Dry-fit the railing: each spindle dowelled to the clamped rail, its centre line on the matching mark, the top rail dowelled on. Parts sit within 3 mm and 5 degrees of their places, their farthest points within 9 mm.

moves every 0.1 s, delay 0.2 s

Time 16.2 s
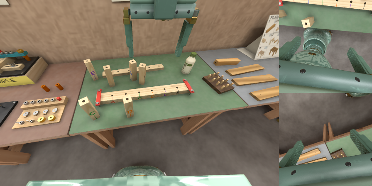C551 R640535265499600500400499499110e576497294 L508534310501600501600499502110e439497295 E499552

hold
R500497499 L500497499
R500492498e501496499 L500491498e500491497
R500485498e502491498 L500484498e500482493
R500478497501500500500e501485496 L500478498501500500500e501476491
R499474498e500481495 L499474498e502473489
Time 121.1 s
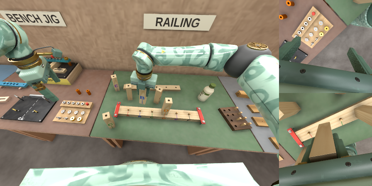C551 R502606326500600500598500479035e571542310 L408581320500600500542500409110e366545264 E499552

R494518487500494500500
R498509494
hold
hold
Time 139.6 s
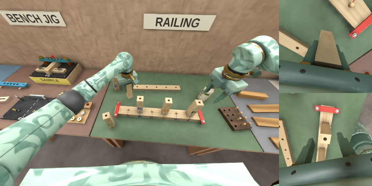C551 R583594318500600500526500403052e630539264 L481621353500600500414500449035e433576299 E499552

L500494492500468500500
L500494492500467500500e495500500
L500494492499467500500
L499495492499468500500
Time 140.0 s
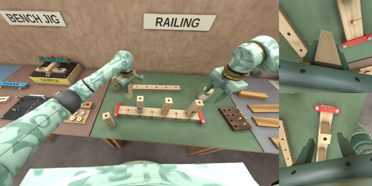C551 R583594318500600500526500403052e630539264 L481618350500600501448501415035e430576299 E499552

L500495492500468500500
L500496492500468500500
L499496492500468500500
L500496491500468500500
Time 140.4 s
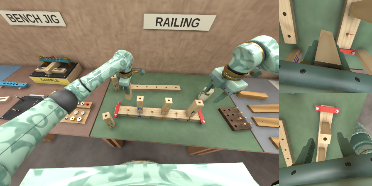C551 R583594318500600500526500403052e630539264 L481616347500600500494500400035e426574299 E499552

L500497491500468500500e494497500
L500496491499468500500e494497500
L499496491499468500500
L500496491500468500500
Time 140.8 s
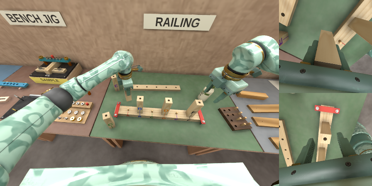C551 R583594318500600500526500403052e630539264 L481615343500600500542500409035e423573300 E499552

L500497491500468501500
L499497490500468500500
L500496489500468500500
L500497488500468500500e493494500
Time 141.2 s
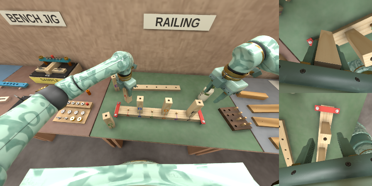C551 R583594318500600500526500403052e630539264 L481613339500600500580500439035e419569301 E499552

L499497487500469500500e493496500
L500500487499477500500
L500502489499486500500
L500501494500493500500
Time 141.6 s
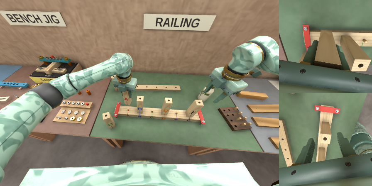C551 R583594318500600500526500403052e630539264 L481612334500600500598500481035e416567301 E499552

hold
hold
L500499500500500500500
L500500499
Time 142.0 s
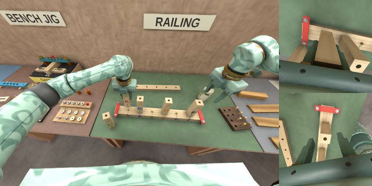C551 R583594318500600500526500403052e630539264 L481613332500600500600500491035e415567300 E499552

L499503494
L499506489500499500500
L499510490
L499513493
L500514496
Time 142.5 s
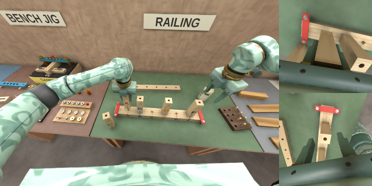C551 R583594318500600500526500403052e630539264 L480616329500600500600500492035e414568299 E499552

L500513498
L500513499
L499515499
L499518499
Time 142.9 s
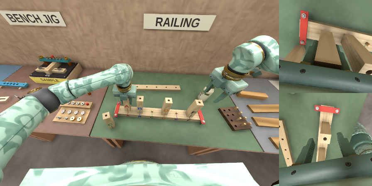C551 R583594319500600500526500403052e630539264 L480620328500600500600500492035e414572298 E499552

L499521499
L499520499
L499520498
L499522499e503515492
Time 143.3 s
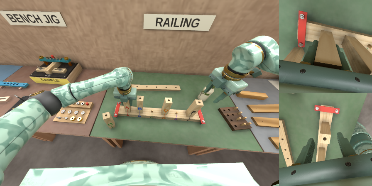C551 R583594319500600500526500403052e630539264 L480624329500600501600500491035e415574297 E499552

L499520499
L499516499
L499516499
hold
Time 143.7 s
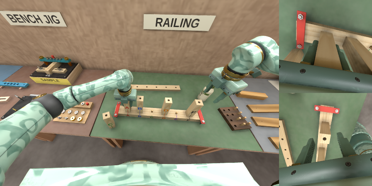C551 R583594319500600500526500403052e630540264 L480627329501600501600500492035e415576296 E499552

hold
L499508499
L499501499499500501518
L499500499
L500500499500500500500
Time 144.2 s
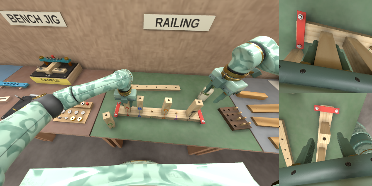C551 R583594318500600500526500403052e630539264 L480627328500600500600500492040e415576296 E499552

hold
L500498499
L500491500
L499481500
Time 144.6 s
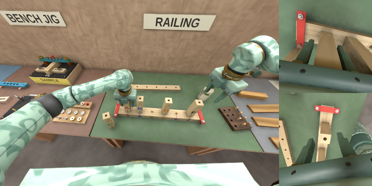C551 R583594318500600500526500403052e630539264 L480627328500600500600500492053e415576296 E499552

L499467500
L500455500500499500503
L499448499500497500500e496464513
L495448496499494500500e493462510
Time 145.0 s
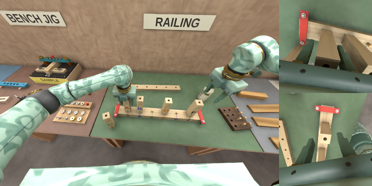C551 R583594318500600500526500403052e630539264 L480616328500600500600500492054e413567300 E499552

L484456486499490500500e481464503
L474469475499486501504e468471494
L466490467500483501500e462486485
L464510465500483500500
